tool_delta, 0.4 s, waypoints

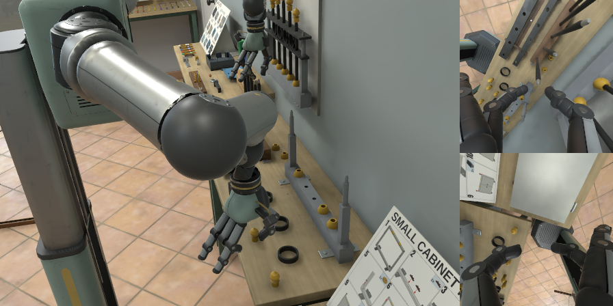R -8 619 727, 0 100 0, -84 0 -55, 44, tips 0 -32 129, 23 96 135, 0 30 131, -23 102 129. L 58 500 1484, 0 100 0, 75 0 66, 27, tips 0 23 145, 23 -103 129, 0 -22 147, -23 -103 129. Base. Camera 1618, -4 48 88, 100 8 0

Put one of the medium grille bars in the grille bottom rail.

R500500500500500500501t500500500i500504496m500501500r500500501 L503503610500500500499t500500500i500499500m500501500r500500500 B500500500
